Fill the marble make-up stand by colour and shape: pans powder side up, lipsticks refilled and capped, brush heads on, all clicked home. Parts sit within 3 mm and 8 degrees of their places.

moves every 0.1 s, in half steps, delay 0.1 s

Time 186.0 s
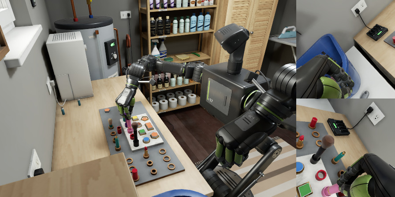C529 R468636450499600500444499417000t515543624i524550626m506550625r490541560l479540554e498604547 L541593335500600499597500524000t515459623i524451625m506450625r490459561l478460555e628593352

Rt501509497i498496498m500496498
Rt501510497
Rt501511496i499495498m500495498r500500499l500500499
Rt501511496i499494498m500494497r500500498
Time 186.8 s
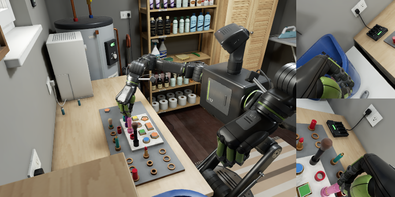C529 R469634451499600500444499417000t515545623i524551625m506551625r490542558l478541553e499603547 L542593336500600499597500524000t515459623i524451625m506450625r490459561l478460555e628593352

R480486508500486500500t500484501i502514501m500513501r500498506l500499503
R461502511500478500500t500479501i501517500m500517501r500500505l501498506
R451522513500472498500i500515500m500514501r500500504
R450536515500468500500r500500502l501499503
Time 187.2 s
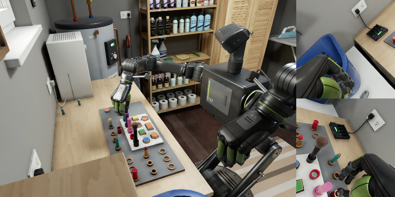C529 R462632452499600500456500410020t515529624i525564626m506565625r490541563l479540557e498603547 L542593336500600499597500524000t515459623i524451625m506450625r490459561l478460555e628593352

R463550513498468500500t500497500i499503500m500503500r500500502
R482566509498470500500r500499501l500500501
R497564506500476500500r500499501
R503548505500484502500t500501500
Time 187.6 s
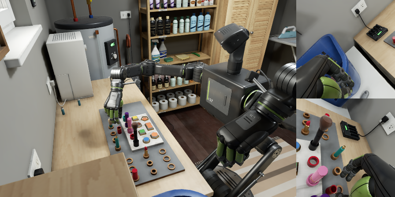C529 R455644453500600500478500403031t515524624i524570626m506570626r490541565l479539559e497611545 L542593336500600499597500524000t515459623i524451625m506450625r490459561l478460555e628593352

R504528503
R504512503
hold
hold
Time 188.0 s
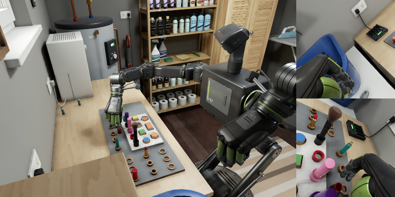C529 R455649453499600500483499402030t515524624i524570626m506570626r490540566l479539560e497615545 L542593336500600499597500524000t515459623i524451625m506450625r490459561l478460555e628593352

R504516503e492504460
R504532503502500500500t500505500i500494500m500494500e493514460
R504532503
R504526501i500494500m500494500
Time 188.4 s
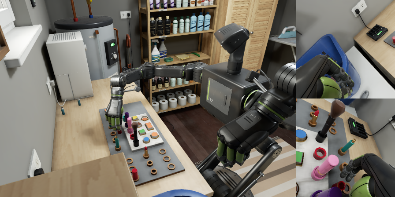C529 R455653453499600501482500402025t515527624i524567626m506567626r490540566l479539560e497615545 L542593336500600499597500524000t515459623i524451625m506450625r490459561l478460555e628593352

R504512503t500504500i500494500m500494500
Rt500504500i500494500m500494500
Ri500494500m500494500
Rt500499500i500493499m500499499
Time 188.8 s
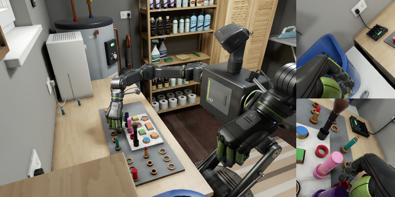C529 R455656453499600501483500402015t515530625i524560626m506561626r490540566l479539560e497617545 L542593336500600499597500524000t515459623i524451625m506450625r490459561l478460555e628593352

Rt500505499i499497499m500497498
R504502503t501513496i499496498m500495497r500500498l500500498
Rt502519494i498495497m500493497r500500497l501500497
Rt501514496i499495498m500494498
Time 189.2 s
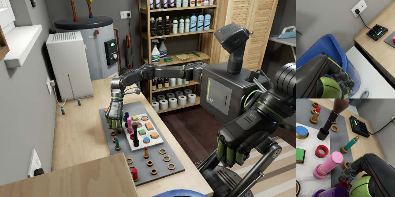C529 R455656453499600501483500402013t515531624i524558626m506560625r490540565l479539559e497617545 L542593336500600499597500524000t515459623i524451625m506450625r490459561l478460555e628593352

Rr500500497l501501497
Rt501512497r500500497
Rm499493497l500500498
R502502502r500500497l500500498
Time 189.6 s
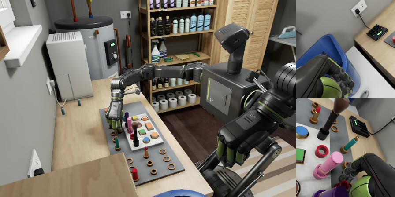C529 R455656453499600501483500402012t516532624i524558625m507560626r490540561l479540555e497617545 L542593336500600499597500524000t515459623i524451625m506450625r490459561l478460555e628593352

hold
Rr500501497l500501498
R503490505
R503470505500504500500
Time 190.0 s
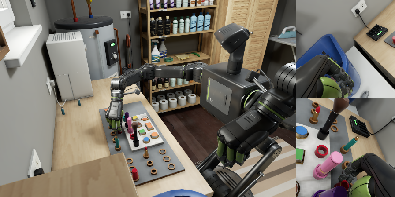C529 R454656453499600501483501402012t516532624i524558625m506560626r491540558l479540553e497617545 L542593336500600499597500524000t515459623i524451625m506450625r490459561l478460555e628593352

R504444503500508500500t500512496r499501499l500501498
R504420503500512500500
R511408498498516500500e493458454
R518408489498520500500r500501499
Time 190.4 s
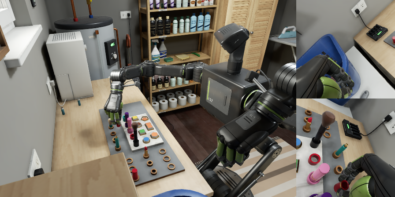C529 R454642453499600500475500403012t515532624i524558625m506560626r490541557l478541551e497612544 L542593336500600499597500524000t515459623i524451625m506450625r490459561l478460555e628593352

R537426477500522500500
R559456460502522500500
R569488450500522500500t501514496i498493498m500492497r500501499
R571518449500522500500t501515495i498492497
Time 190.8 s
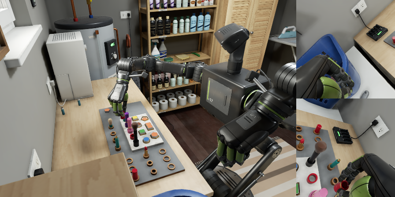C529 R464629446499600501460500408012t515532624i524558625m506560626r490542556l478541551e497602542 L542593336500600499597500524000t515459623i524451625m506450625r490459561l478460555e628593352

R556546462500522500500t501517495m500491496
R532572482500520500500e491530462
R513574496498514498500e493534474
R506558503498508498500t500512496i499495498m500493497
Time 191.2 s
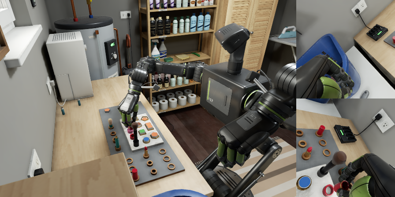C529 R473641439499600501446500416012t515532624i524558625m506560626r490543556l478541551e496603537 L542593335500600499597500524000t515459623i524451625m506450625r490459561l478460555e628593352

R503534505500504500500
hold
R506502503
hold
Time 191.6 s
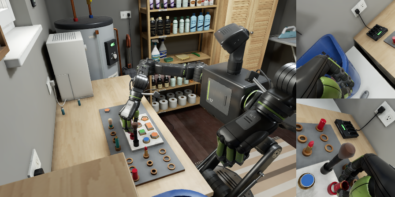C529 R473647439500600501444500417012t515531624i524558625m506560626r490543556l478541551e496606538 L542593336500600499597500524000t515459623i524451625m506450625r490459561l478460555e628593352

hold
hold
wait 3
R506506501501500504500
R508512500500500508500
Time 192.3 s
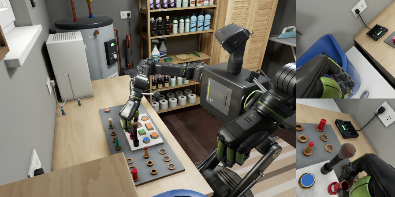C529 R473647439499600501444500417012t515531624i524558625m506560626r490543556l478541551e496606538 L542593336500600499597500524000t515459623i524451625m506450625r490459561l478460555e628593352

R506516501
R504518503
R504522503
R504522503
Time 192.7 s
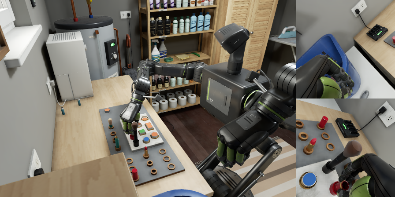C529 R473650438496600501444499417012t515531624i524558625m506560626r490543556l478541551e496607537 L542593336500600499597500524000t515459623i524451625m506450625r490459561l478460555e628593352

R504516503
hold
hold
Rt501510497i499496499m500495498
R504500503t500503499i500499499m500498499
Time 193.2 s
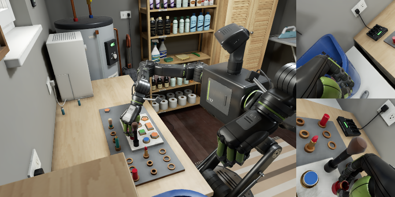C529 R473653438496600501444499417013t515531624i524558625m506560626r490543556l478541551e496609537 L542593336500600499597500524000t515459623i524451625m506450625r490459561l478460555e628593352

Rt500499500i500501500m500501500
Rt500497500i500503500m500503500
Rt500495500i500505500m500505500
R504496503t500493500i500510500m500509500r500498504l500500503
R504478503500502500500t500496500i500508500m500506499r500499504l500499503
R504456503500506500500t500502500i500502500m500501499r500498507l501498506
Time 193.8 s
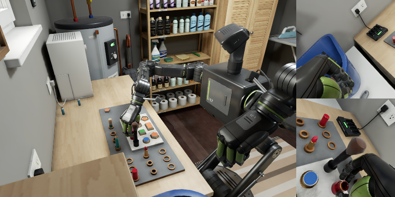C529 R473652438496600501444499417027t515525624i524566625m506567626r490542558l478541552e496609537 L542593336500600499597500524000t515459623i524451625m506450625r490459561l478460555e628593352

R506432503500518500500m500498500l500499503
R506414503500528500500r500500504e502458458
R506408499498532498500r500500502l500500502e504452448
R510414492498534498500m500499500r500500502e506458440
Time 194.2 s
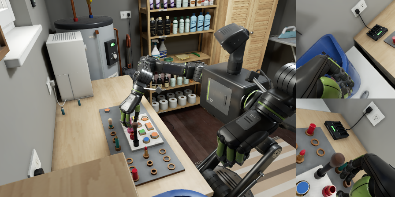C529 R473636438496600501432498427023t515528624i524566625m506567625r490541563l478540556e497601535 L542593336500600499597500524000t515459623i524451625m506450625r490459561l478460555e628593352

R518432481500534498500r500500502e508464428
R525452468500534498500r500500502l500500502
R534474450500534500500
R543494437500534500500
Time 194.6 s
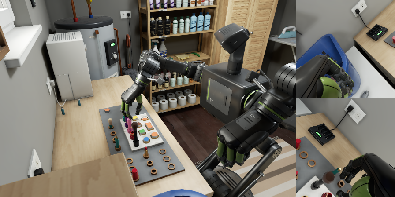C529 R477622432498600501415499448023t515528624i524566625m506566625r490541566l478540559e499590525 L542593336500600499597500524000t515459623i524451625m506450625r490459561l478460555e628593352

R548510432498534500500l501499501
R547522434498534500500
R542534443500532498500e528518395
R535546454500532498500e528526408
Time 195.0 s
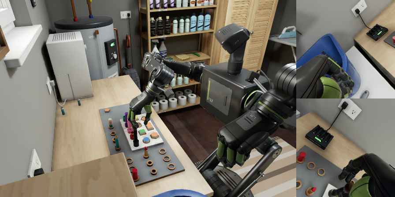C529 R486625417498600501404499471023t515528624i524566625m506566625r490541566l479539560e504586505 L542593335500600499597500524000t515459623i524451625m506450625r490459561l478460555e628593352

R523566474498532500500e518542426
R514580491498530500500e509554445
R506568499498522500500
R506548503498512500500
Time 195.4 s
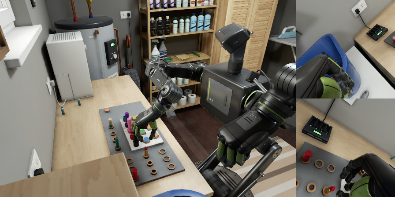C529 R489639411499600501400499494023t515528624i524566625m506566625r490541566l479539560e507591492 L542593335500600499597500524000t515459623i524451625m506450625r490459561l478460555e628593352

R505526505
hold
hold
hold
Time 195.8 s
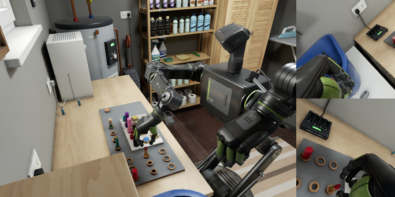C529 R489644411499600500400499497023t515528624i524566625m506566625r490541566l479539560e507594490 L542593336500600499597500524000t515459623i524451625m506450625r490459561l478460555e628593352

R501516506
R500532508
R503542507
R503544505t500504500i500497500m500495500
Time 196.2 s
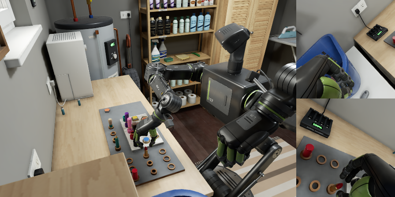C529 R489648411499600500400499497023t515528624i524566625m506566625r490541566l479539560e506596491 L542593336500600499597500524000t515459623i524451625m506450625r490459561l478460555e628593352

R503536505
R503524505t500504500i500496500m500495500
R505512505t500504500i500496500m500495500
R506504503m500495500
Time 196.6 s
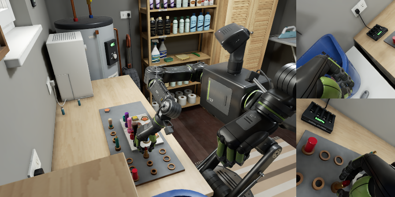C529 R489655412499600500400499497015t515532624i524562625m506561625r490541566l479539560e505600491 L542593335500600499597500524000t515459623i524451625m506450625r490459561l478460555e628593352

Rt500504500i500496500m500495500
Rt500504500i500496500m500495500
Rt500499500i500496500m500499500
Rt500503499i499500500m500498499
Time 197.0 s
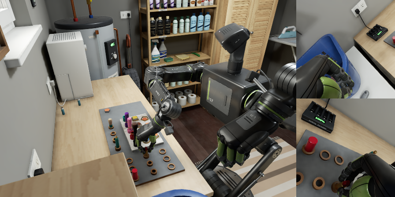C529 R489655411499600500400499497008t515534625i524558625m506556626r490541566l479539560e505601490 L542593336500600499597500524000t515459623i524451625m506450625r490459561l478460555e628593352

R503498505t501510497i499498499m500496498r500500498l500501498
R503480505t502517495i499495498m500493497r500500497l501500497
R504456503500496500500t501515495e511486488
R504432503500492498500t501514495i499492497m499492496r500500497l501500497
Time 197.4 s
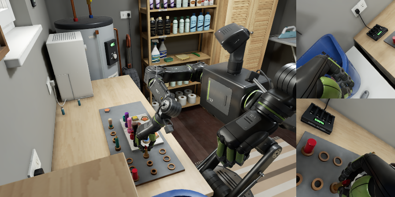C529 R489651412499600500400499496005t516536624i524559625m507555626r490540564l479539558e505600491 L542593335500600499597500524000t515459623i524451625m506450625r490459561l478460555e628593352

R503412505500486498500r500500497
R503402507500484500500i498491497m499491496l500500497
R500404508500484500500t501511496i498493497m500494497r500500497l500500498
R494410521498482498500t501510497i498494498m500495498l500500498e504474513
